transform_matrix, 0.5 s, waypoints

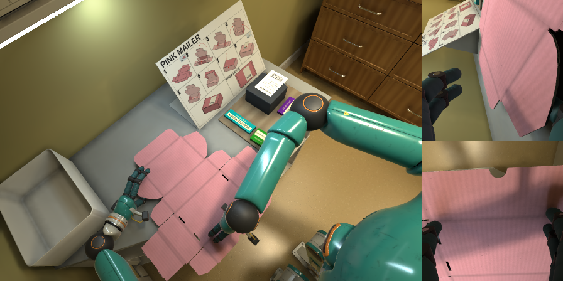R 390 144 29, 19 2 -98, -3 100 1, 126, tips 0 -75 145, 12 74 146, -12 74 147. L 674 262 59, 43 -84 -32, -14 28 -95, 79, tips 0 48 145, 12 -47 146, -12 -47 146. Base. Camera 291 210 792, 40 -25 -88, -68 -73 -10
right matrix: -0.982 -0.026 0.187 0.390 -0.023 1.000 0.018 0.144 -0.187 0.013 -0.982 0.029; gripper: 0.126; thumb: 0.000 -0.075 0.145; index: 0.012 0.074 0.146; middle: -0.012 0.074 0.147
left matrix: -0.891 -0.143 0.432 0.674 -0.455 0.284 -0.844 0.262 -0.001 -0.948 -0.318 0.059; gripper: 0.079; thumb: 0.000 0.048 0.145; index: 0.012 -0.047 0.146; middle: -0.012 -0.047 0.146
base: 0.000 0.000 0.000

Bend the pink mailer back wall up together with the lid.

right matrix: -0.822 -0.024 0.569 0.444 0.001 0.999 0.043 0.136 -0.570 0.036 -0.821 0.037; thumb: 0.000 -0.075 0.146; middle: -0.012 0.074 0.146
left matrix: -0.890 -0.144 0.431 0.674 -0.455 0.283 -0.844 0.262 0.000 -0.948 -0.318 0.059; index: 0.012 -0.048 0.146; middle: -0.012 -0.048 0.146
